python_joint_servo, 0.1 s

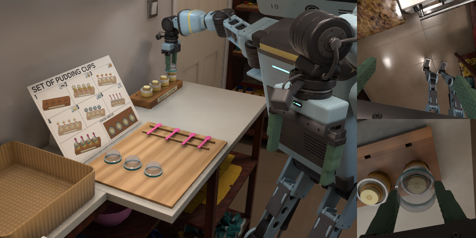R joints 88 111 -92 48 110 -79 -6, 55 -861 978, -2 0 -100, -86 -51 1, 50. L joints -15 140 40 80 129 -91 22, 507 362 1225, 0 0 -100, 0 -100 0, 110. Torso joints 463. Base. Camera 970 736 1560, -47 -77 -43, -86 51 2
right.servo_j([1.534, 1.935, -1.610, 0.830, 1.921, -1.387, -0.110])
right.gripper.move(0.050)
left.servo_j([-0.268, 2.437, 0.700, 1.392, 2.254, -1.595, 0.379])
left.gripper.move(0.110)
torso.move(0.463)
base.move(0.000, 0.000, 0.000)

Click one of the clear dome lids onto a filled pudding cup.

right.servo_j([1.537, 1.935, -1.617, 0.831, 1.924, -1.382, -0.109])
right.gripper.move(0.045)
